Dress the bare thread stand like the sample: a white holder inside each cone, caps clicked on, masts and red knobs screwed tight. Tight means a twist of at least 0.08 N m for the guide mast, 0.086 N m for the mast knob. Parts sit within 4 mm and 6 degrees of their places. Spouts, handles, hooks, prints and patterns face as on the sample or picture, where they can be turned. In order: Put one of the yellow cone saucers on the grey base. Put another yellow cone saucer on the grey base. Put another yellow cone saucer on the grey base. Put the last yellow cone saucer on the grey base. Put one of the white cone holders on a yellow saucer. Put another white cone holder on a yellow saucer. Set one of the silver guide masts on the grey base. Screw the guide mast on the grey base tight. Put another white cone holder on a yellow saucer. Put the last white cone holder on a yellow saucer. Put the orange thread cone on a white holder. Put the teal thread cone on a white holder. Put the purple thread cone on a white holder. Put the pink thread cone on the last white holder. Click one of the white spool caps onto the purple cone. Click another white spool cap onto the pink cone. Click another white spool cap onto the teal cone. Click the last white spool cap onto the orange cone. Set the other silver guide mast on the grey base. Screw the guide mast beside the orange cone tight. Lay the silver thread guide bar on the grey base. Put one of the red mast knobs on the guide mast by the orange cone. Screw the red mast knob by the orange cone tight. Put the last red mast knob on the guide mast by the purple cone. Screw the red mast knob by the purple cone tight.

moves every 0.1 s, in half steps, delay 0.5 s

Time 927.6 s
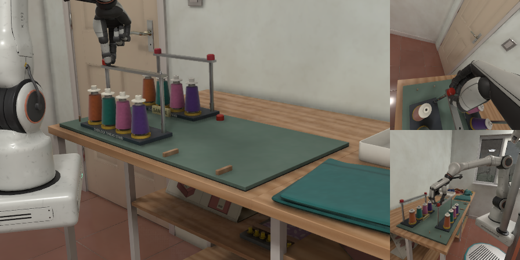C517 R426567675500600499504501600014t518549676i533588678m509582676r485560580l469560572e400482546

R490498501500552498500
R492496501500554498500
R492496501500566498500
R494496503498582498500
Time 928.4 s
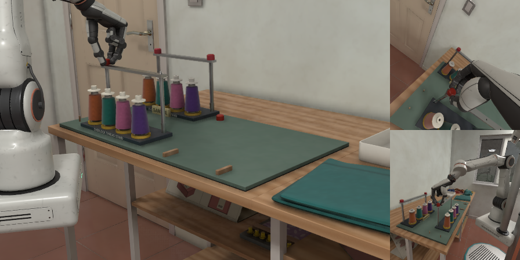C517 R425567675500600500573500568014t516549675i534587679m509582676r485561580l469560572e396482546

R499498506498584500500
R502496504498576500500
R504496504498564500500
R504498502498556500500
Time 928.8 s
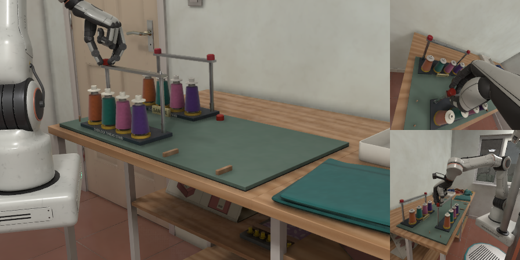C517 R425567675500600500600500508014t516549675i534587678m508582676r485561580l469560572e394486562

R504498500498554500500
R504498500500548502500
R502498498500528502500
hold
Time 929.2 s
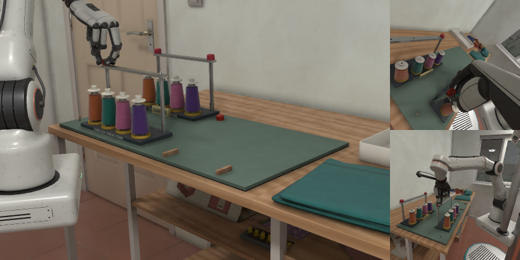C517 R424567675500600500587500450014t516550675i534587679m509582676r485561580l469560572e394497582

Rt510510498m500493498
hold
Rt507507499i497496499m500495499
Rt501502500i499499500m500499500
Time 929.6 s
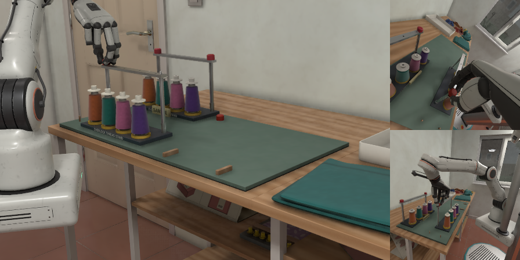C517 R424567677501600500564500423015t514550675i536586678m509586677r485561580l469560572e396507594

Rt498500500i500501500m500501500
R503500494498498500500t497500499i501502500m500502499
R502500496498486500500t498499499i501503500
R500500496500466500500t499499499i500503500m500503500
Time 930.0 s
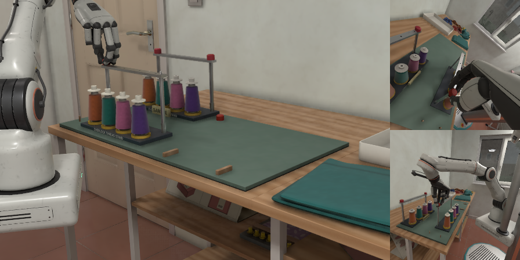C517 R424567677501600500564500423016t515549676i536586678m508587677r485561580l469560572e396508595

R499500494500448500500t502494500i500508500m500506501r500499502l500499502
R498498496502440500500t505493501i499507500m500505501r501496505l501497507
R498496498502434500500t506494501i498503500r500498508l501498505
R498496498502424500500t504498500r500499505l501498507
